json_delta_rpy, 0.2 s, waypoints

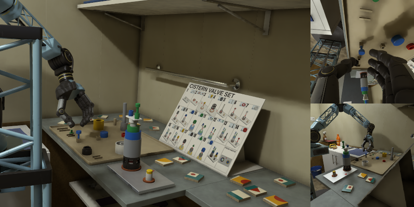R 508 -348 95, -47 -19 -86, 24 -97 9, 34, tips 0 -30 176, 30 28 178, 0 28 178, -30 28 178. Base. Camera -818 -86 447, 89 -41 -19, -40 -91 6

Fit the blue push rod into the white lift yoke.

{"arm": {"position": {"x": 1.1, "y": 0.6, "z": -30.8}, "thumb": {"thumb_x": 0.0, "thumb_y": -0.7, "thumb_z": -0.1}, "index": {"index_x": 0.0, "index_y": 0.1, "index_z": -0.1}, "middle": {"middle_x": 0.0, "middle_y": 0.3, "middle_z": -0.3}, "ring": {"ring_x": 0.0, "ring_y": 0.1, "ring_z": -0.1}}}
